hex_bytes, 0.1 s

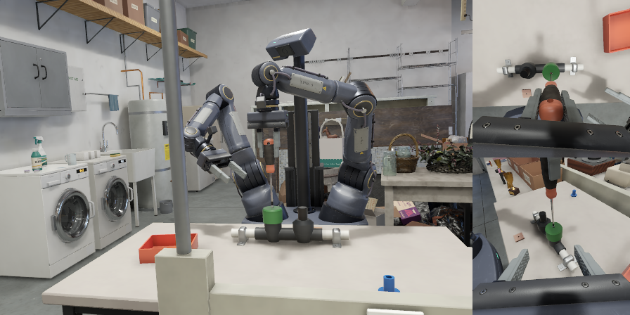R -16 185 1200, 66 53 -53, -63 0 -78, 77. L 90 108 1101, 0 100 -1, -94 0 35, 32. Base. Camera 373, -1 10 99, 100 5 0

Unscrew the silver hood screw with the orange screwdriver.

8008008008008008004D58008008008027F7584C8A800800800
